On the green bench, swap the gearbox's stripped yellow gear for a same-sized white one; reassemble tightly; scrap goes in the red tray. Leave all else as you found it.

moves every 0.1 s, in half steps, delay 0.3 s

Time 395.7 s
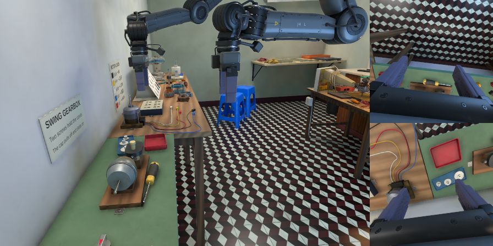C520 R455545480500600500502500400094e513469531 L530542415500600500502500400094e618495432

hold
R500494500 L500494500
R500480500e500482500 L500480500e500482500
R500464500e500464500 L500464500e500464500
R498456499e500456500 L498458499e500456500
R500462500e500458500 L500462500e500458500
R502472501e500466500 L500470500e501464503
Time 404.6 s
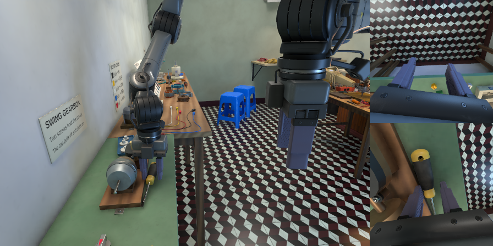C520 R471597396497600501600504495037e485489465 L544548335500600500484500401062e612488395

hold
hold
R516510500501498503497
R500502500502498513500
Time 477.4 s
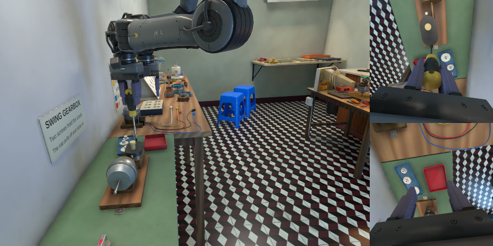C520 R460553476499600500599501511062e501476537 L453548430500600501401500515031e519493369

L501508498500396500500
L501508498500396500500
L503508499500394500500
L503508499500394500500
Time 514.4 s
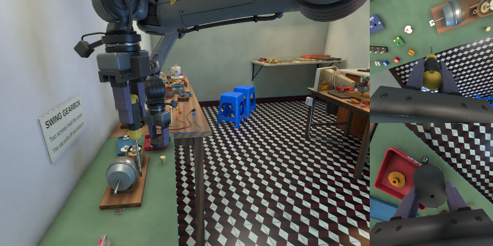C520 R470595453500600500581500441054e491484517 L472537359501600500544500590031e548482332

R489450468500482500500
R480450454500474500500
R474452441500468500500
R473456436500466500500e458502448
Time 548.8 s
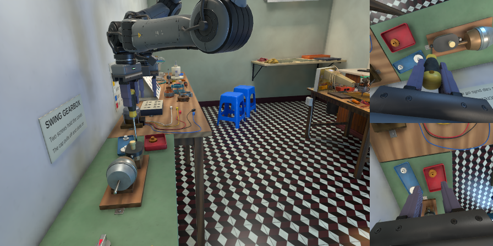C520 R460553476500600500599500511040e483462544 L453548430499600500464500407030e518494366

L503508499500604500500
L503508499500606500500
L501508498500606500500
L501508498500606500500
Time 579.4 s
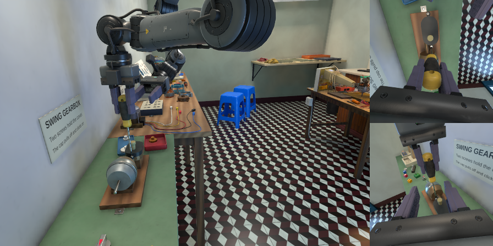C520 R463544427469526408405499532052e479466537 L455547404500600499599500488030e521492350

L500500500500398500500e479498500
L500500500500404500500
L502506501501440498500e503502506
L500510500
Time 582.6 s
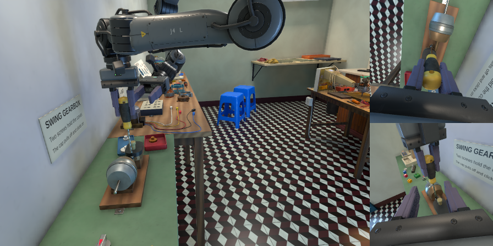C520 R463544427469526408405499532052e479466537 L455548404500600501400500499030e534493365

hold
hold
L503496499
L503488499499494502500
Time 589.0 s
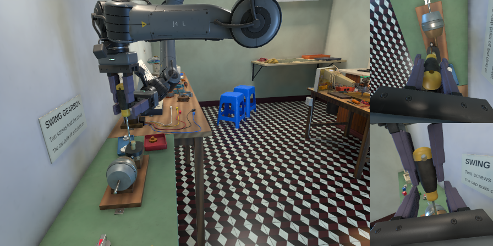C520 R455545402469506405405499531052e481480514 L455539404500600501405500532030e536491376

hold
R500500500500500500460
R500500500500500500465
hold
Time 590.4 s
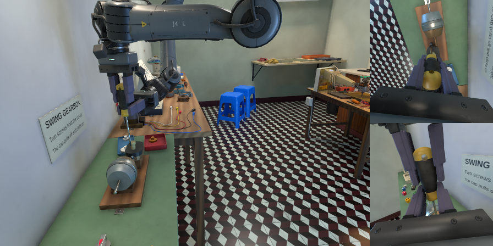C520 R455545402468506405405499532025e481481514 L455539404500600501405500532030e536491376

B485505548
B482505557
B480505565
B479506571
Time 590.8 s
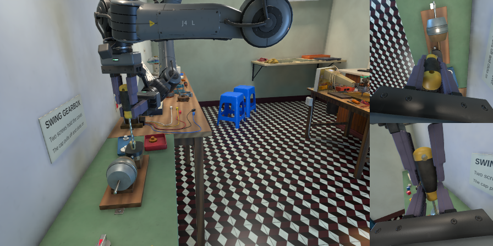C520 R458545398473506404404499527025e478481510 L459539400500600501404500527030e542491376

B478507574
B477507574
B477506573
B478505570
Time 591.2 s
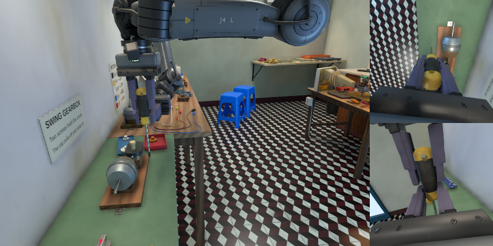C520 R475545381494506400400499506025e471481496 L475539383500600501400500506030e561491377

B480505565
B483505557
B486505547
B490504536
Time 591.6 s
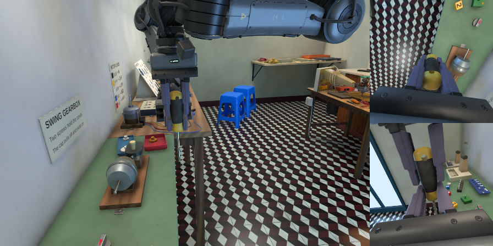C520 R497545368516506402401499483025e467481480 L497539370500600501401500484030e581491384

B493502524
B496501511
hold
hold
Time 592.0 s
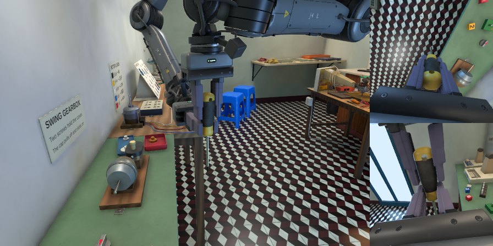C520 R513545362531506405405499469025e466481468 L512539364500600501405500469030e593491390

hold
hold
L500500500500500500528
hold
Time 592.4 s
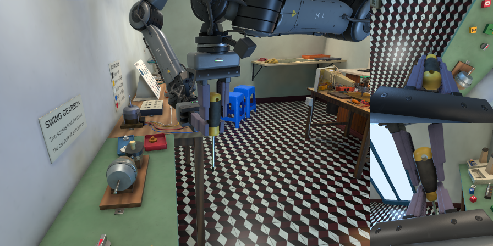C520 R515545362533506406406499467025e467481467 L514539364500600501405500467030e595491391

hold
hold
hold
hold
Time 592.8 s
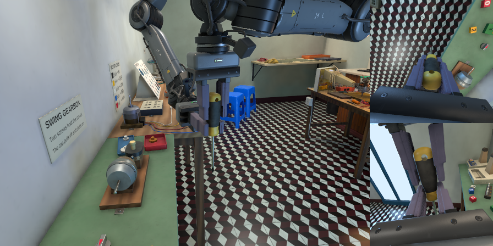C520 R514545362533506406406499467025e467481467 L514539364500600501405500467039e595491391

hold
L504500493
L507498483
L514496464
L524496442
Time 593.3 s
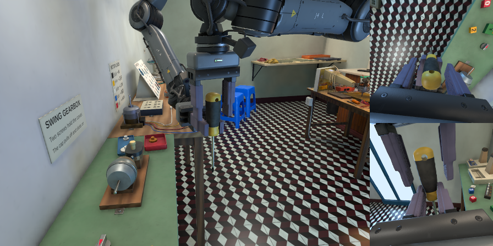C520 R515545362533506406406499467025e467481467 L514539364500600501405500467058e595491391

R497500501501502498500 L543504435
R493500505501506494500 L563512435
R485500510503514488500 L580518442
R479502513506520482500 L587522449
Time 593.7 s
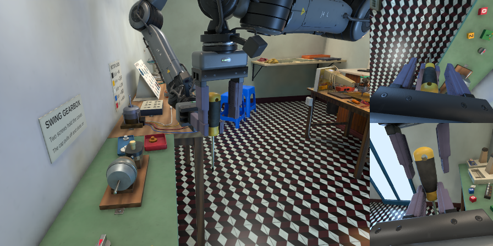C520 R515545362533506406406499467025e467481467 L517538356500600501405500467058e594491393

R473502514508524479500 L587524453
R469500514509526477500 L582524458e533488519
R469502517509526477500 L567518465e532490512
R471502518509526477500 L546512476e524494507
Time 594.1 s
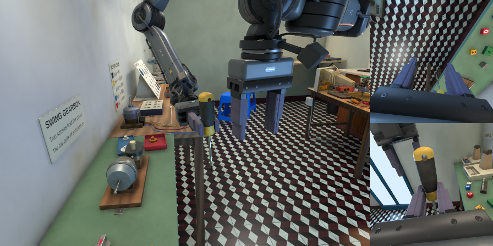C520 R511546364524506403403508476025e468482471 L534542343500600501405500467058e598489399

R469502517509526477500 L523506488e514498504
R468502516507528476500 L507502495
R469504517507528476500
R471504518509526477500
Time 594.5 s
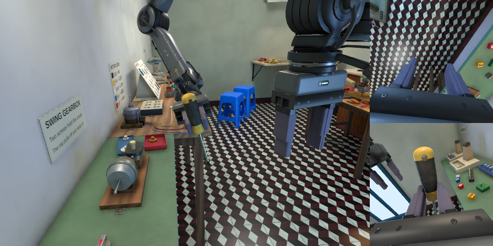C520 R505546367506510401404526497025e471483478 L548546336500600501405500467058e603487403

R471502518509526477500
R470504520509526477500
R471504518509526477500
R471504518509526477500
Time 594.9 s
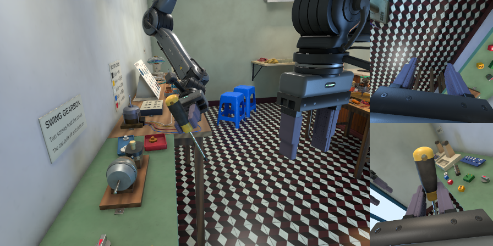C520 R499546371490516402410541515025e475484483 L549546335500600501405500467058e604487403

R470504520509526477500
R472504521509526477500
R472504521507526476500
R473504519507528476500
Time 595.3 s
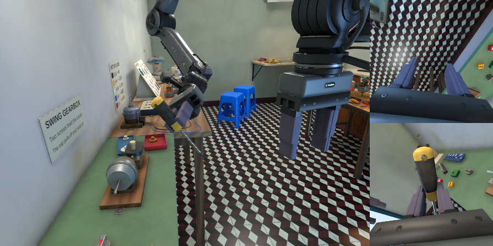C520 R492547375475525407423554535025e477484488 L549546335500600501405500467058e604487403

R474506522509528477500
R474506522509526477500
R472504521509526477500e496496507
R472504521509526477500
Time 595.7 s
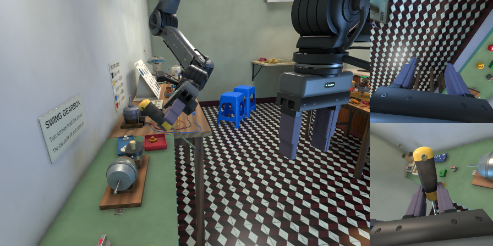C520 R485548380461538416446564554025e479483492 L549546335500600501405500467058e604487403

R476506518509526477500
R479508520509526477500
R484512516506528478500
R487518511504528477500
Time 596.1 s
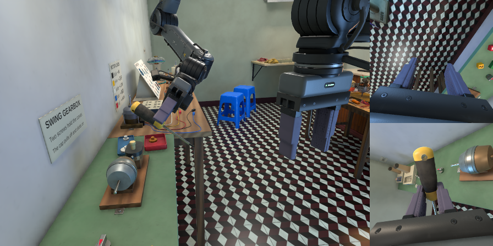C520 R480549384454549426467568566025e479483494 L549546335500600501405500467058e604487403

R493524508504528477500
R495528509505528480500
R498530508503528479500
R499530506503530479500
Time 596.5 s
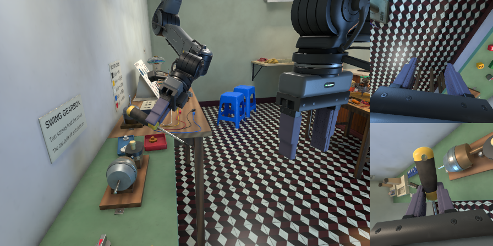C520 R475552388449562440494567574025e481484494 L549546335500600501405500467058e604487403

R497528505503530479500
R497528505503528479500
R498528508505528480500
R500528507505530480500
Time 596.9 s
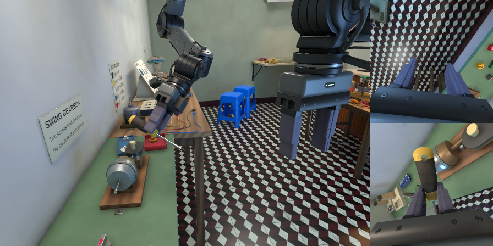C520 R474559390449573454525563573025e487487491 L549546335500600501405500467058e604487403

R501528505503530479500
R500528504503528479500
R499528506503528479500
R500528504503528479500
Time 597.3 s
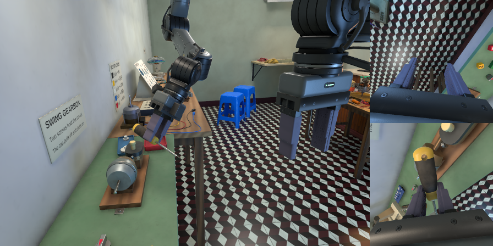C520 R474564391452581466547556568025e492489488 L549546335500600501405500467058e604487403

R501526505503528479500
R501526505503528479500
R501526505503530479500
R501528505503530479500
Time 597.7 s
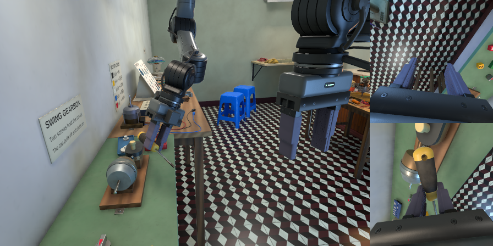C520 R474571392460589478569545556025e499491485 L549546335500600501405500467058e604487403

R501526505503528479500
R500526504502528480500
R502526504503528479500
R502526504503530479500
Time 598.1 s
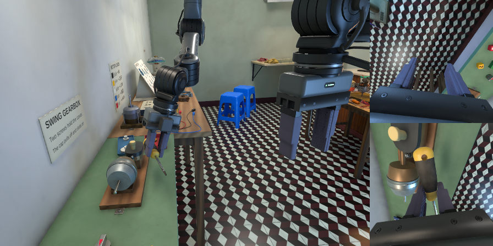C520 R474578393473596490588529537025e508493480 L549546335500600501405500467058e604487403

R501528503504528481500
R501530503504526481500
R502538501503522483500
R502548501502516489500
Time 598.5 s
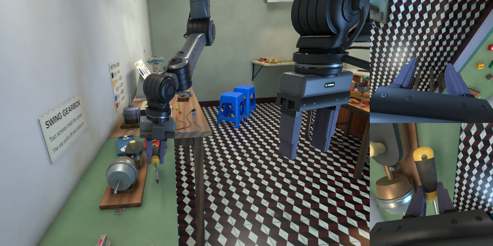C520 R475584394487599496598513517025e516494471 L549546335500600501405500467058e604487403

R502552501500508496500
R502548501
R500534500
R498518499
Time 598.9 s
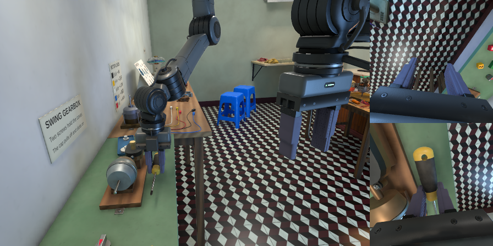C520 R475591395498600500600502502025e518493461 L549546335500600501405500467058e604487403

R498508499
hold
R500504500498500499500
hold
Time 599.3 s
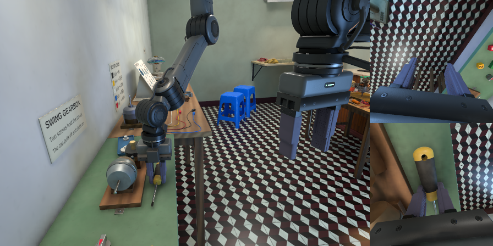C520 R475600395499600500600501499025e515493457 L549546335500600501405500467058e604487403

R500504500497500501524
hold
hold
hold
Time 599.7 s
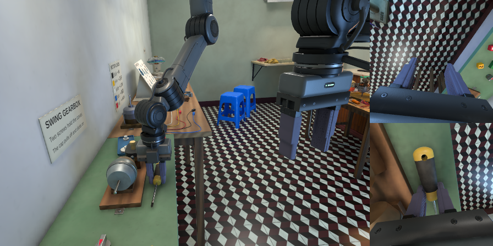C520 R475600395500600500600500499025e515493456 L549546335500600501405500467058e604487403

R500500500500500500500
hold
hold
R499494502
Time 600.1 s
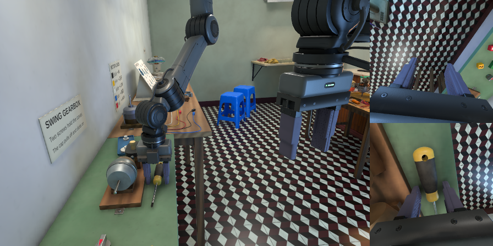C520 R475601395500600500600500499049e515493457 L549546335500600501405500467058e604487403

R499486502
R501468503
R500448504500500500510
R500428512
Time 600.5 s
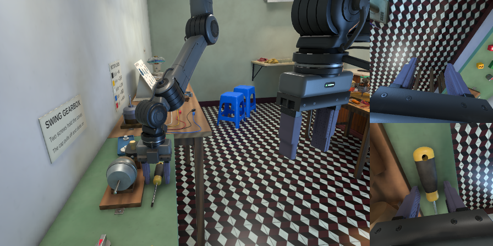C520 R475600395500600500600500499049e515493457 L549546335500600501405500467058e604487403

R499414518
R500408521
R500410521
R500426516
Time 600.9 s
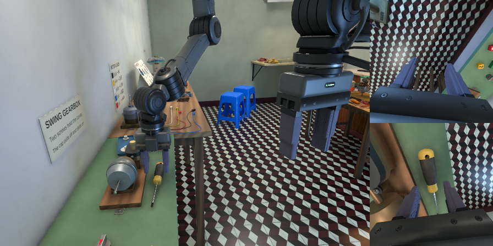C520 R475591396500600500600500499049e519494464 L549546335500600501405500467058e604487403

R500450512
R501474505
R501492503
hold
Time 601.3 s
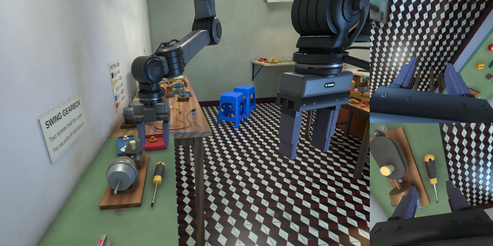C520 R475572400499600500600501499059e520493475 L549546335500600501405500467058e604487403

hold
hold
hold
hold
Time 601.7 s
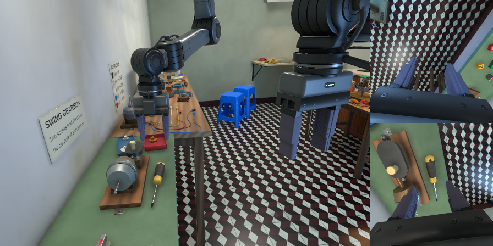C520 R475567401500600500600500499059e520493477 L549546335500600501405500467058e604487403

hold
hold
hold
hold
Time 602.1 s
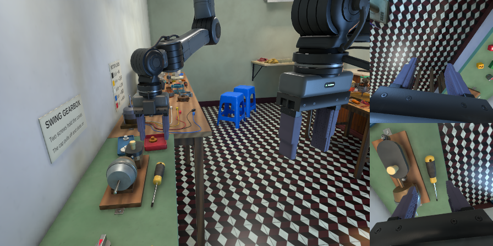C520 R475567401500600500600500499059e520493477 L549546335500600501405500467058e604487403

hold
hold
hold
hold
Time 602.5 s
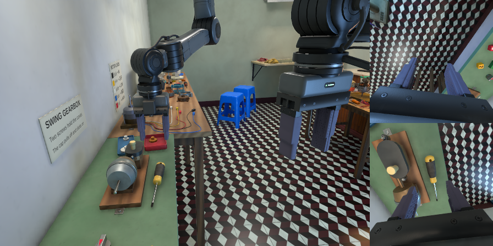C520 R475567401500600500600500499059e520493477 L549546335500600501405500467058e604487403

done
